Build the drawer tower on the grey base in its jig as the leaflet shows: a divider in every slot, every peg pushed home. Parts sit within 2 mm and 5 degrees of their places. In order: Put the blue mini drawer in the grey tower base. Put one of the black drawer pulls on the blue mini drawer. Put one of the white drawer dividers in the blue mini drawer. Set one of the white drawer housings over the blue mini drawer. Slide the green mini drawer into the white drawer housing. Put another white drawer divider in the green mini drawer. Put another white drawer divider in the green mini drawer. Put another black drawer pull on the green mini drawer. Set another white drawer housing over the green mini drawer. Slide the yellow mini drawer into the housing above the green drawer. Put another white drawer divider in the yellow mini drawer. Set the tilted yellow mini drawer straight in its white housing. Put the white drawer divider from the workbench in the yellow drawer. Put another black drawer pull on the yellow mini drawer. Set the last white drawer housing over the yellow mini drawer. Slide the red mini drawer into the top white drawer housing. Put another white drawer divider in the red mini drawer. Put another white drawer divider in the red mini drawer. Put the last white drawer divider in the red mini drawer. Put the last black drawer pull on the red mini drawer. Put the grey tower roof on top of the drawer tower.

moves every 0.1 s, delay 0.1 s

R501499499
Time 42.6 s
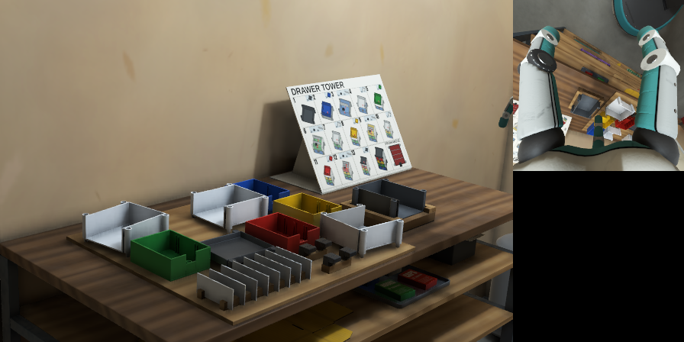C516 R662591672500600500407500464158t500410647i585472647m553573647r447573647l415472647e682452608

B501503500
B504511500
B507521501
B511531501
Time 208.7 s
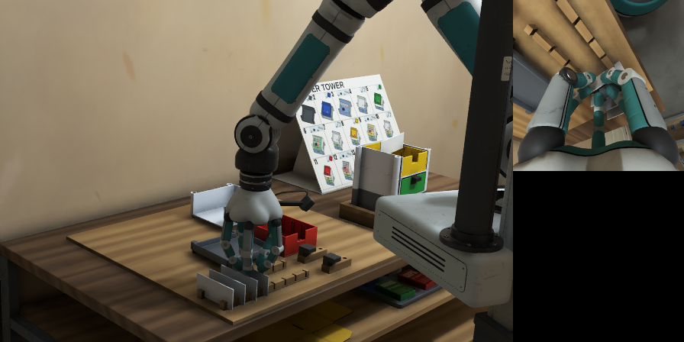C516 R506648597501600500427500432025t500479647i519493646m512517647r488517647l481493647e565503578

hold
R501500499
hold
hold
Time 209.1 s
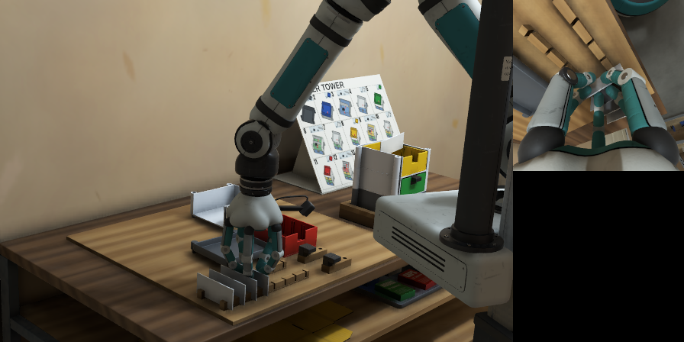C516 R506650597500600500427500432025t500479647i519493646m512517647r488517647l481493647e563504578

R501499500i495502500m497495500r503495500l505502500
hold
Ri495502500r503495500l505502500
Ri496502500m497495500r503495500l505502500
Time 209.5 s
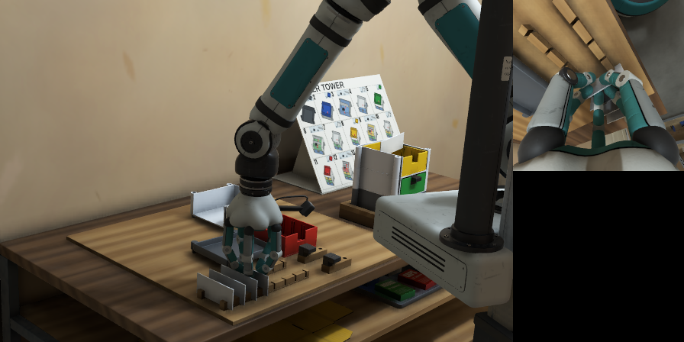C516 R506650597500600500427500432019t500479647i515495647m510514647r491513647l484495647e563504578

Ri496502500m497495499r503495499
Ri495503499m496494498r503495499
Ri494504498m495493497r504494498l504502498
Ri493505497r504494498l505503497
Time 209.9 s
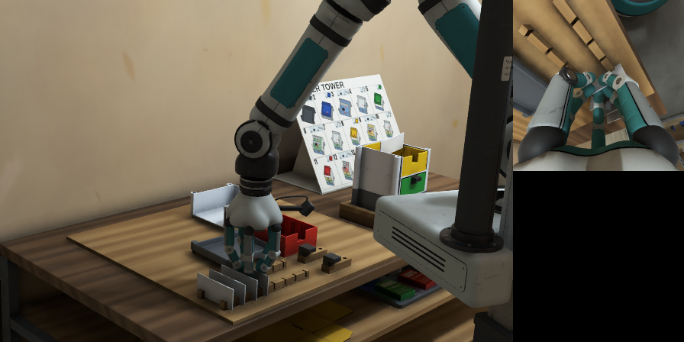C516 R506649597500600500427500432015t500479647i512495648m508510648r492511648l487495648e563504578

Ri493506496l506504496
Ri494507496l507505496
Ri498508497m497494497r503494497l506505496
hold
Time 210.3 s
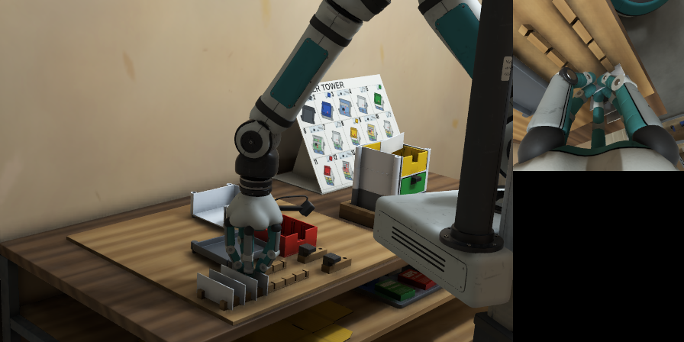C516 R506649597500600500427500432014t500479647i511495647m507510648r492510649l490496646e563504578

hold
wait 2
R502499500
hold
hold
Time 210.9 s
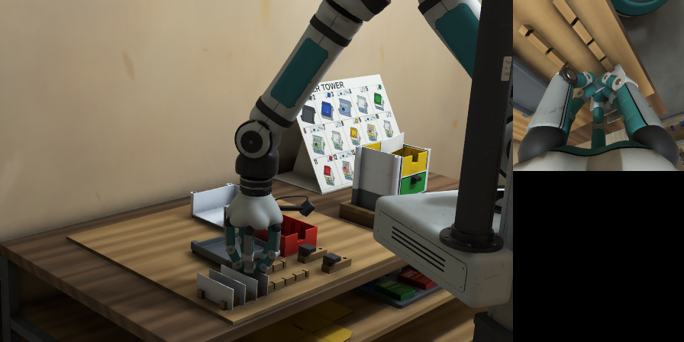C516 R506649597500600500427500432014t500480647i511496647m507510648r493511649l490496646e563504578

hold
R501489500
R501477500
R501463500
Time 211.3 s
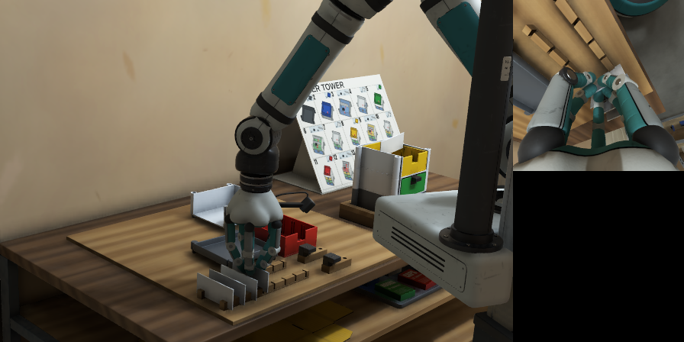C516 R506646597500600500427500432014t500480647i511496647m507510648r493511649l490496646e565504578

R502453501
R507450507500506501500
R513454515500512502500
R521466527500514501500
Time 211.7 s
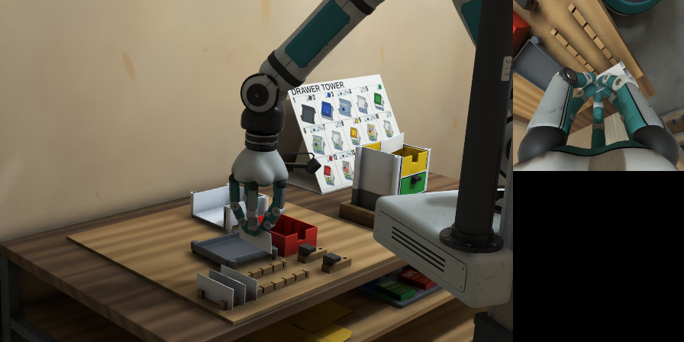C516 R508626600499600500423499437014t500480647i511496647m507511648r492510649l491496646e577495575

R527478536500515501500
R530485541500516502500
R532487542501516502500
R532488542501516501500
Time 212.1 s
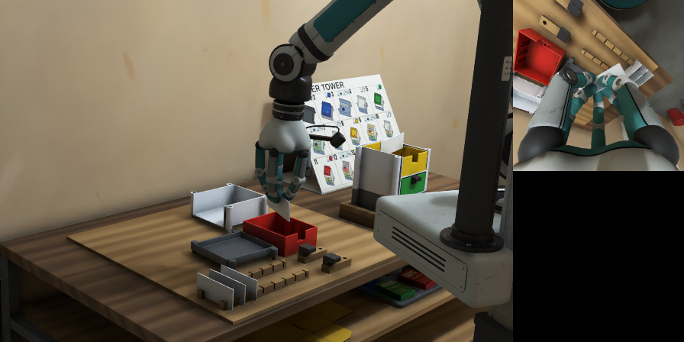C516 R519617616496600500410496457014t500480647i511496647m507511648r492510649l491496646e590491575

R531488541501516501500
R531487541501516501500
R532487541501516501500
R531488541501516501500
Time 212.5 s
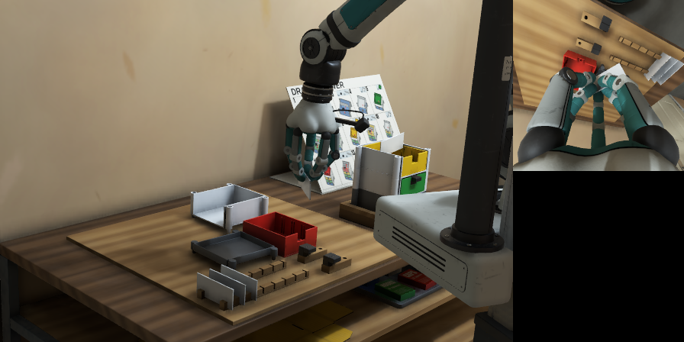C516 R533611635494600502402494480014t500480647i511496647m507511648r492510649l491496646e597489577

R531488542502516501500
R531487542502516501500
R532487541502516501500
R532488541502516501500
